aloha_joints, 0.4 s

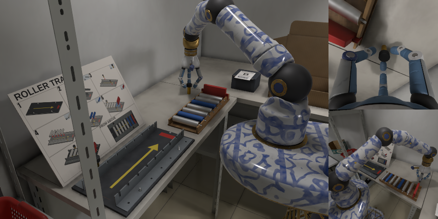R joints 37 55 -24 69 23 60 -49, 435 -447 52, 0 0 -100, 97 -24 0, 39, tips 0 -27 147, 24 13 146, -24 14 147. Torso joints 510. Base. Camera 186 778 562, 26 -85 -46, -96 -29 -2
[0.641, 0.962, -0.425, 1.212, 0.403, 1.050, -0.861, 0.28, 0.000, -0.027, 0.147, 0.024, 0.013, 0.146, -0.024, 0.014, 0.147, 0.510, 0.000, 0.000, 0.000]

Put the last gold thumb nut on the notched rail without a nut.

[0.641, 0.961, -0.425, 1.212, 0.403, 1.049, -0.861, 0.17, 0.000, -0.018, 0.147, 0.018, 0.010, 0.146, -0.017, 0.010, 0.147, 0.510, 0.000, 0.000, 0.000]
